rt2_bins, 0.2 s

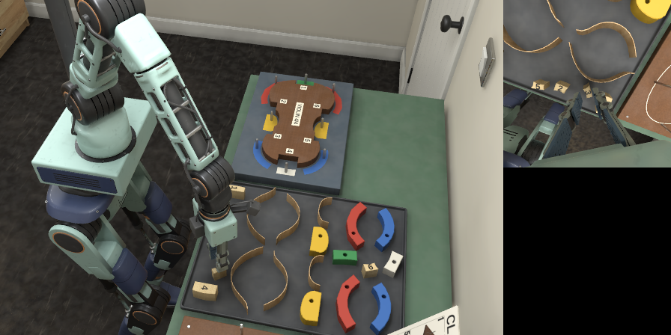R 366 -215 81, 0 0 -100, 62 -78 0, 27. Base. Camera 578 -859 1150, -14 65 -75, 98 20 0

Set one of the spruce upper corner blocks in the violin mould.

0 129 128 126 129 128 127 205 128 128 128
